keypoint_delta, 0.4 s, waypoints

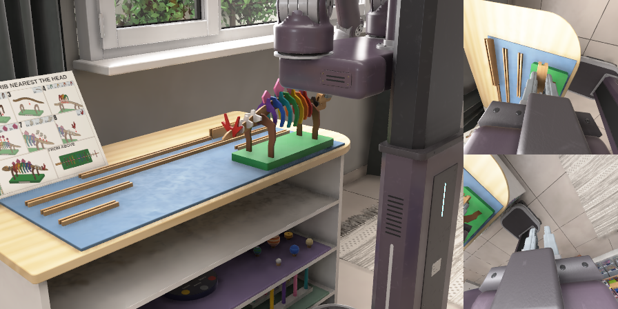R 529 272 1758, 0 100 0, 95 0 31, 16. L 290 380 1759, -25 94 23, 68 34 -65, 17. Base. Camera 1280, -1 31 95, 100 2 0

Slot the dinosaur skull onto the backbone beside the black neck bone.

R500500500 L481494518517501484539520462 B500500500
